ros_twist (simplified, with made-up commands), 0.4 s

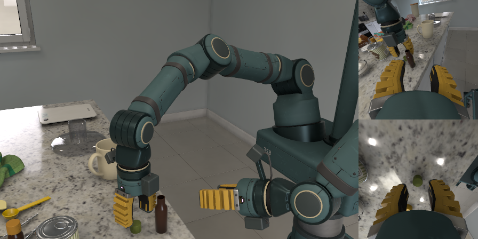R 678 51 48, 0 0 -100, -89 -46 0, 43. L 539 146 111, 49 -81 -32, -86 -40 -31, 50. Camera 851 638 500, -40 -84 -36, -91 42 1

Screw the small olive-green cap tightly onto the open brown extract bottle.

right_twist: {linear: {x: 0.003, y: -0.002, z: -0.061}, angular: {x: 0.00, y: 0.00, z: 0.00}}
right_gripper: {position: 0.004}
left_twist: {linear: {x: 0.003, y: -0.004, z: -0.012}, angular: {x: -0.13, y: 0.07, z: 0.15}}
left_gripper: {position: 0.049}
